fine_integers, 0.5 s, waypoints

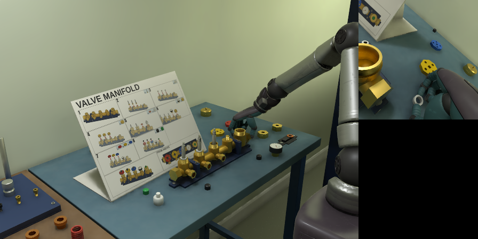R 548 -168 -4, -5 13 -99, 94 34 0, 8, tips 17 30 107, 18 61 108, 6 44 74, -10 40 66, -22 39 60. Base. Camera -229 935 632, 65 -65 -38, -71 -70 -1
54816,-16839,-425,-17393,-24766,-1193,754,1748,2964,10657,1840,6068,10820,650,4368,7383,-997,3994,6586,-2159,3915,5967,0,0,0

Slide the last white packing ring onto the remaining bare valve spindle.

54762,-16868,4,-17380,-24761,-1186,0,1761,3545,10367,1932,5567,10493,654,4376,6854,-990,4026,6067,-2015,3920,5526,-1,2,0
